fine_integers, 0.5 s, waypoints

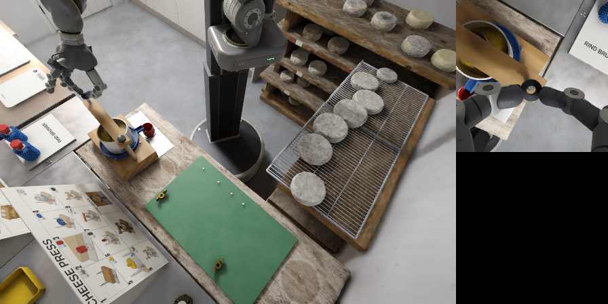R 159 -609 244, 28 -26 -93, -56 -83 6, 16, tips 0 -22 158, 30 104 171, 0 18 160, -30 105 172. Base. Camera 827 -331 856, -44 19 -88, 31 95 5
15862,-60864,24435,28050,-8362,5150,1630,0,-2151,15796,3034,10446,17088,0,1809,16040,-3034,10493,17150,0,0,0

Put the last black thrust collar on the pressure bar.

15856,-60926,23326,28047,-8367,5148,150,0,-1954,15686,3034,10457,17078,0,1409,15837,-3034,10405,17143,1,-1,-1
